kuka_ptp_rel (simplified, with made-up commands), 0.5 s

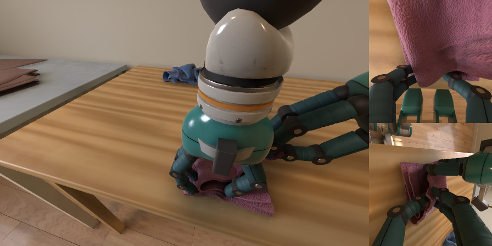R joints 86 73 -97 128 97 -24 -30, 344 -75 82, 1 67 -74, -1 74 67, 0, tips 0 -9 146, 12 5 148, -12 6 147. L joints 109 29 -108 119 -98 55 22, 297 4 22, 0 -1 -100, 0 -100 1, 42, tips 0 30 145, 12 -29 146, -12 -29 147. Torso joints 469. Base. Head 14 39. Camera 190 21 230, 75 19 -63, 25 -97 0

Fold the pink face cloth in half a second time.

R: PTP_REL {A1 -0.10, A2 -0.05, A3 -0.02, A4 -0.07, A5 0.06, A6 0.03, A7 -0.11}
L: PTP_REL {A1 0.70, A2 -1.48, A3 -0.17, A4 -1.15, A5 1.21, A6 -0.40, A7 -0.03}
L: GRIP(84.3)
L: SET_thumb({thumb_x 0.0, thumb_y 12.2, thumb_z -0.6})
L: SET_index({index_x 0.0, index_y -11.2, index_z -0.2})
L: SET_middle({middle_x 0.0, middle_y -11.5, middle_z -0.7})
